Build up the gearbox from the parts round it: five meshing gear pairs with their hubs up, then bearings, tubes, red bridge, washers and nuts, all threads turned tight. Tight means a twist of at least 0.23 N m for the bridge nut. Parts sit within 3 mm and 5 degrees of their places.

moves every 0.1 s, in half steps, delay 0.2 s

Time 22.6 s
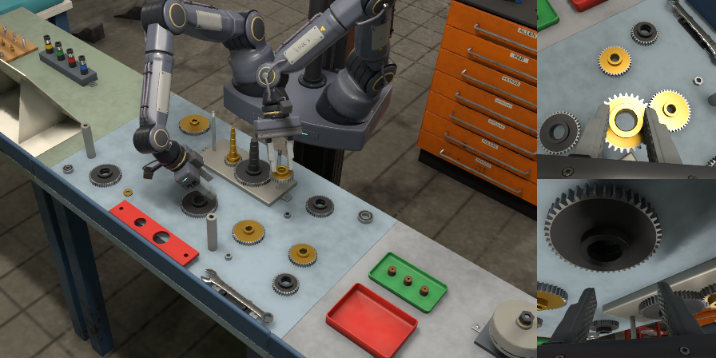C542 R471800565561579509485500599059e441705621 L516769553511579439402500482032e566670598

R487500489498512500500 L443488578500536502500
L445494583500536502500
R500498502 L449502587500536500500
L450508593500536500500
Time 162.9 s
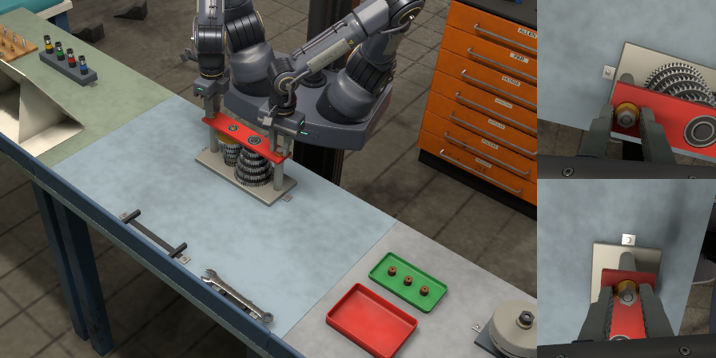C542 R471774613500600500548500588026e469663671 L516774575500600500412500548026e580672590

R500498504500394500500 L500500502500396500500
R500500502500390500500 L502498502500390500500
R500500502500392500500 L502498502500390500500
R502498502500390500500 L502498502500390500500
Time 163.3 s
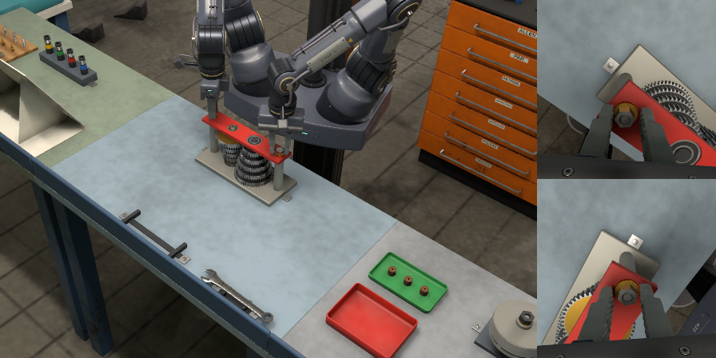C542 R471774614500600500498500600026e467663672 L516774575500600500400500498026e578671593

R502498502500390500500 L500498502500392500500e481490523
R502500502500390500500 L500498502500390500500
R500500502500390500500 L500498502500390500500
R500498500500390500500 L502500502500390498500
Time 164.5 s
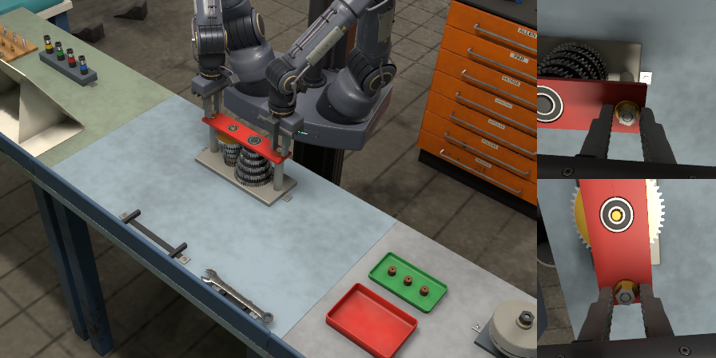C542 R471774614500600500442500419026e461665672 L516774575500600500581500442026e569666606

R502500502500390500500 L502498500500392500500
R500500500500392500500 L500500500500394500500
R500498502500428500500 L500500502500428500500
R502498502500472500500 L502498502498470500500
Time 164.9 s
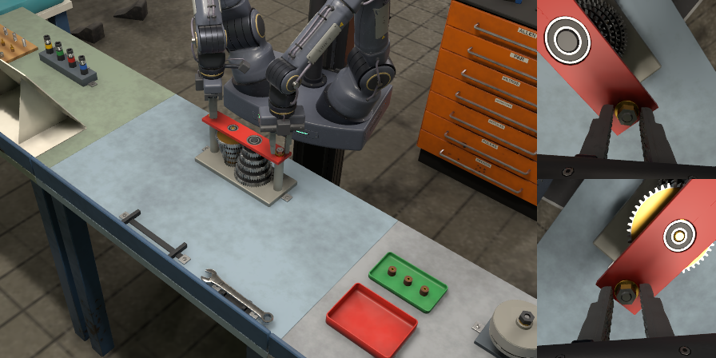C542 R471774614500600500522500403026e459666673 L516774575500600501598500522026e565665610

hold
R502500500500500500474 L502498502500500500474
hold
R500498502 L500500502500502500500
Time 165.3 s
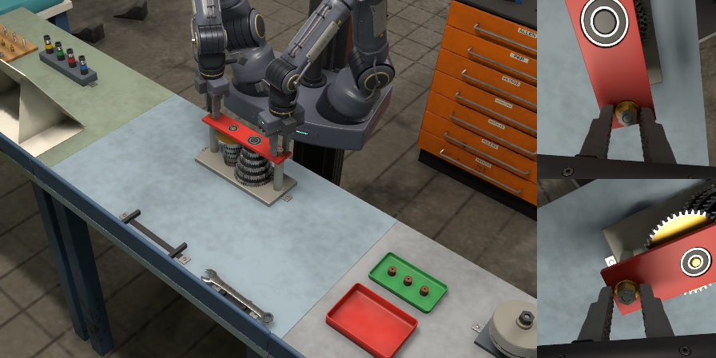C542 R471774614500600500552500415026e458666673 L516774575500600500585500552026e563664613

hold
hold
hold
R502500502500502500500 L500498500500502500500
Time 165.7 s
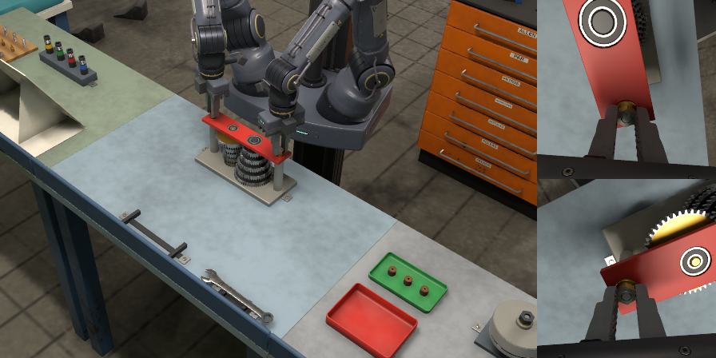C542 R471774614500600500552500415016e458666673 L517774575500600500585499552016e563664612

R502500502500538500500e510498499 L500498500500538500500
R502500502500582500500 L500498500500582500500e511502485
R502500502500604500500 L500500500500604502500
R502500502500610500500 L500500500500610502500
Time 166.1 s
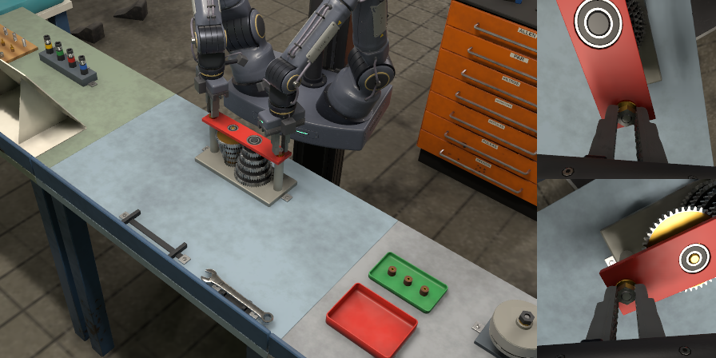C542 R471774614500600500542500409016e459666673 L517774575501600500591499542016e563665612

R502500500500610502500 L500500500500612500500
R502500500500608502500 L500500500500610500500
R502500500500610500500 L498500500500612502500
R502500500498610500500 L498500500500612502500
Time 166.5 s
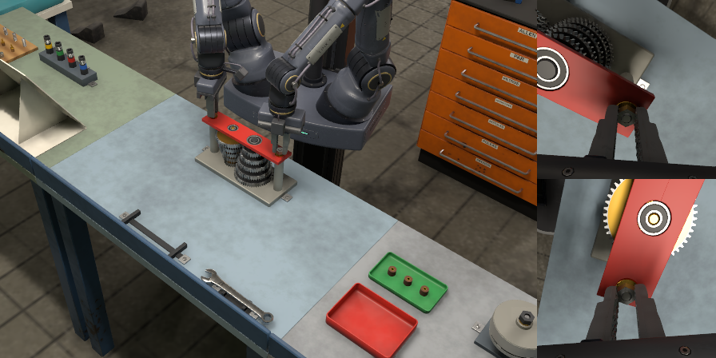C542 R471774614500600500463500407016e461665672 L517774575501600500593499464016e567665607

R502500500498612500500 L498500500500614502500
R500500500498608500500 L498498500500610502500
R500500498498608502500 L498498500500610500500
R500500498500610502500 L498498500500612500500
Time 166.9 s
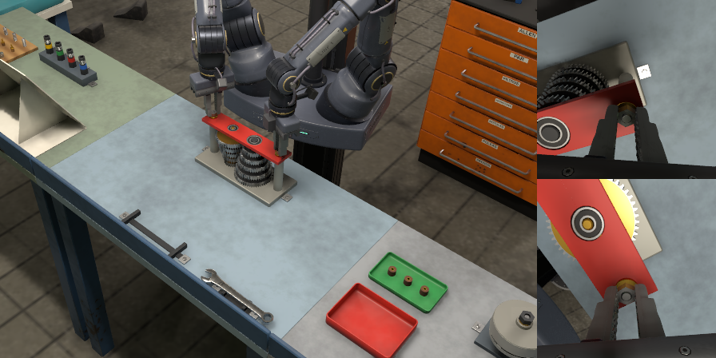C542 R471774614500600500406500465016e462664672 L517774575501600500535500406016e571667602

R500500498498610500500 L498500500500612502500
R500500498498608502500 L498500500500610502500
R500500500498608502500 L498498500500610500500
R498500500498612502500 L498500500500614500500
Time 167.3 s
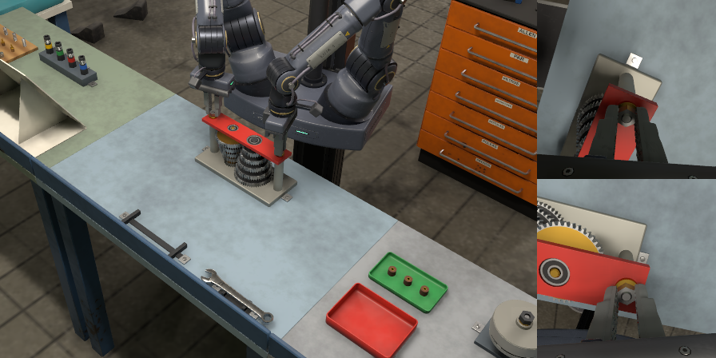C542 R471774614500600500411500546016e464664672 L517774575500600500454500411016e574668598

R498500500500608500500 L498500500500610502500
R498500500500610500500 L498500500500610502500e511508487
R498500500500610502500 L500500500500610500500
R498500500500608502500 L500498500500610500500
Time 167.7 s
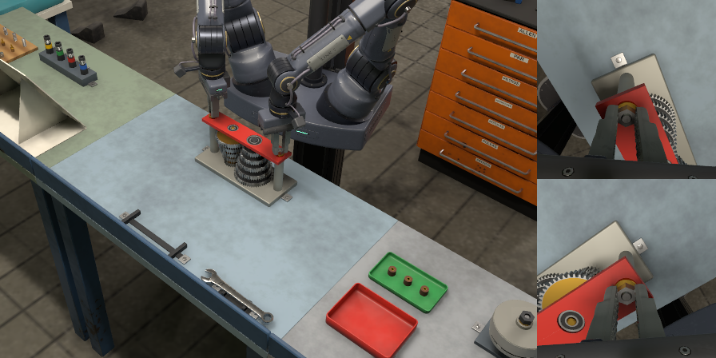C542 R471774614500600500474500596016e466663671 L517774575500600500403500474016e577670594

R498500502500574502500 L500498500500574500500
R498500502500528502500 L500498500500528502500
hold
hold
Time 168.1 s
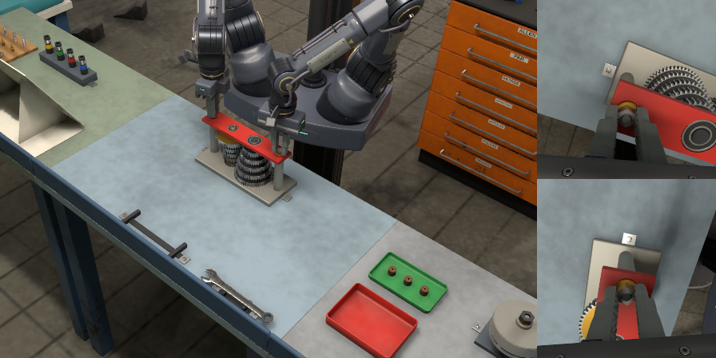C542 R471774614500600500543499590016e468663671 L517774575500600500410500543016e579672591

R498500502500502500520 L500498500500502500520
hold
hold
hold
L500500502
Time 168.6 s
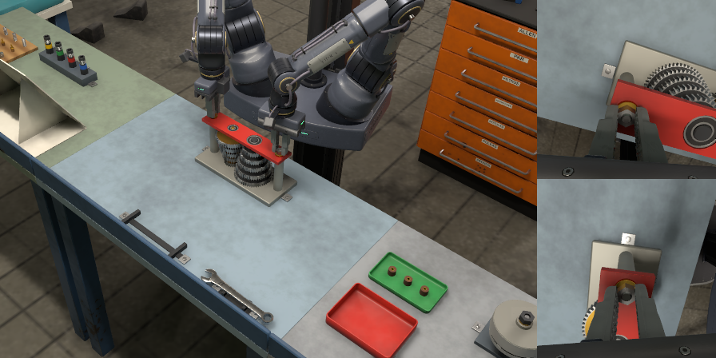C542 R471774614500600500546500589017e468663671 L517774575500600500411500546016e580672591

hold
R502496502 L502498504
R502486502 L502486502
R500470502500500500524 L502470502500500500524
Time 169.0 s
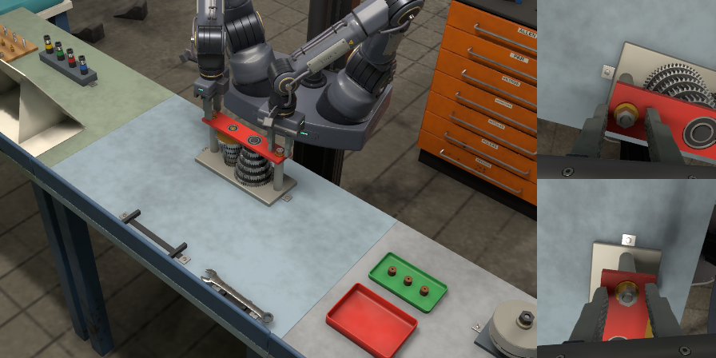C542 R471775614500600500546499589036e468663671 L516774575500600500411500546036e579672591

R496448506 L504448498
R491430511 L512430493
R477426523 L525426480
R462430534 L540428468
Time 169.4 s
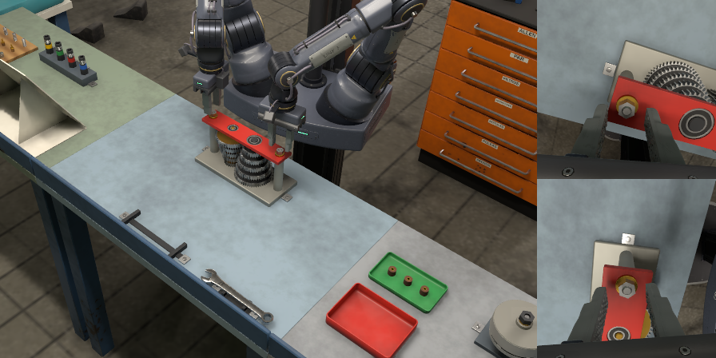C542 R470768614500600500546499589044e467663677 L517768575500600500412500547036e582671593

R456440539500500502500 L546440463
R456448539 L544448465
R468462530 L534462474
R477474521 L525474480
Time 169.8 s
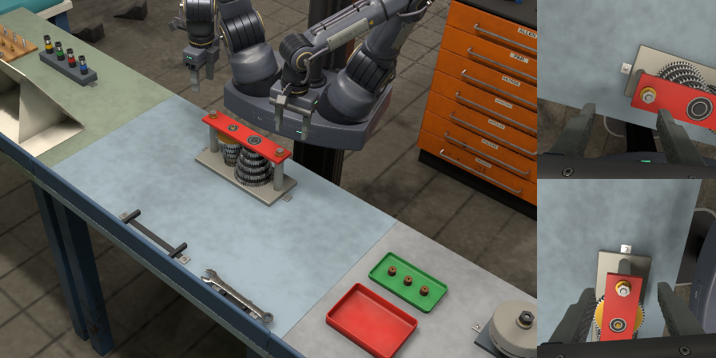C542 R463753620500600500546500589060e462666693 L524753568500600500411500547060e591668600

R489488513 L513488491
R496496504
L502498502
hold
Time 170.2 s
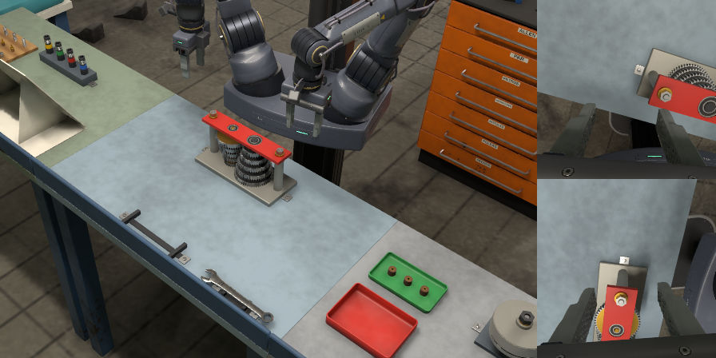C542 R457747625500600500546500589060e460668700 L529747564500600501411500547060e594668603

hold
hold
hold
hold
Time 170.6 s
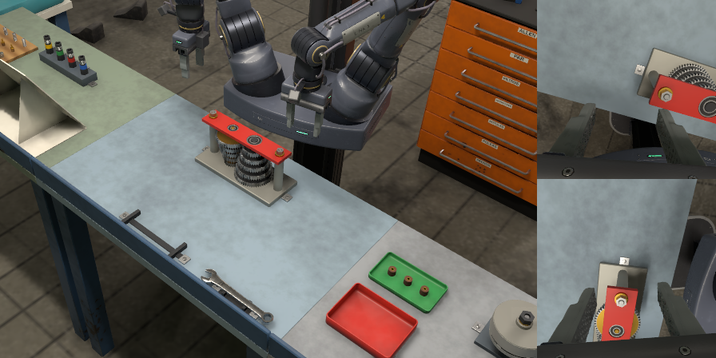C542 R457747625500600500546500589060e460668700 L530747564500600500411500547060e594668603

hold
R502498502
hold
hold
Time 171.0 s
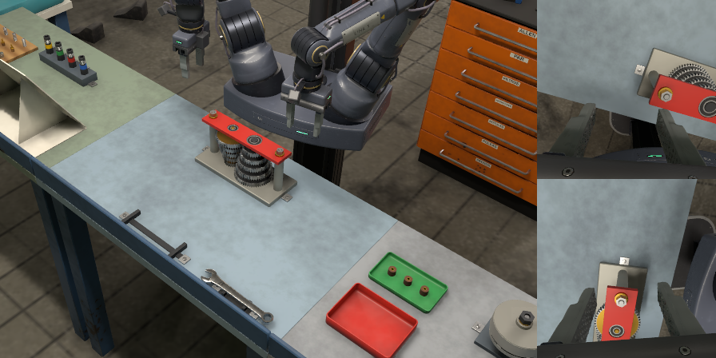C542 R457747625500600500546500589060e460668700 L530747564500600500411500547060e594668603

done
